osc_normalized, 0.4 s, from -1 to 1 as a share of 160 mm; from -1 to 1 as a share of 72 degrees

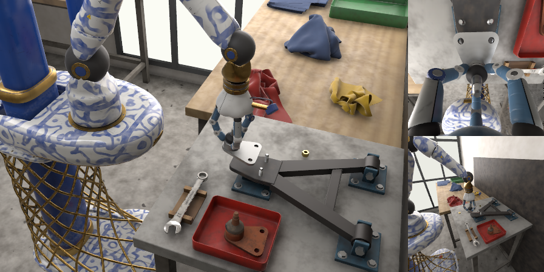R 460 -1 123, -1 1 -100, -52 -85 -1, 32, tips 0 -23 146, 21 13 146, -21 13 146. Base. Camera 692 -812 801, -28 73 -62, 93 36 0

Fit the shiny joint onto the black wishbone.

[0.157, 0.002, -0.030, 0.000, 0.000, 0.000, 0.76, 0.000, 0.000, 0.000, 0.000, 0.000, 0.000, 0.000, 0.000, 0.000, 0.000, 0.000, 0.000]
